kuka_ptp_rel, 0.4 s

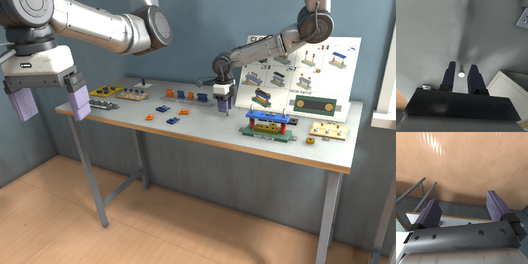R joints 29 -10 16 88 -18 -113 -17, 547 -257 1118, 0 0 -100, 0 -100 0, 94. L joints -16 11 -91 81 -17 -72 -13, -105 -25 838, 0 0 -100, -94 35 0, 28. Torso joints 643. Base. Camera 968 80 1304, -87 -18 -47, -16 98 -8

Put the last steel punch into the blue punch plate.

L: PTP_REL {A1 0.03, A2 -0.24, A3 0.04, A4 -0.58, A5 0.01, A6 0.32, A7 0.05}
L: GRIP(0.0)
